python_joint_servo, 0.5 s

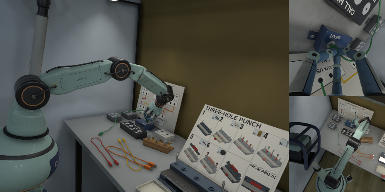R joints -22 62 51 39 67 -110, 537 398 76, -26 57 -78, -31 72 62, 3, tips 0 -8 145, 9 5 146, -9 6 146. Torso joints 257. Base. Camera 242 -911 539, 19 95 -23, 98 -18 7
arm.servo_j([-0.384, 1.075, 0.888, 0.678, 1.168, -1.922])
arm.gripper.move(0.003)
arm.move_thumb(0.000, -0.008, 0.145)
arm.move_index(0.009, 0.005, 0.146)
arm.move_middle(-0.009, 0.006, 0.146)
torso.move(0.257)
base.move(0.000, 0.000, 0.000)

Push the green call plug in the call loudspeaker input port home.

arm.servo_j([-0.381, 1.101, 0.868, 0.677, 1.165, -1.925])
arm.gripper.move(0.000)
arm.move_thumb(0.000, -0.006, 0.144)
arm.move_index(0.002, 0.001, 0.142)
arm.move_middle(-0.002, 0.001, 0.142)
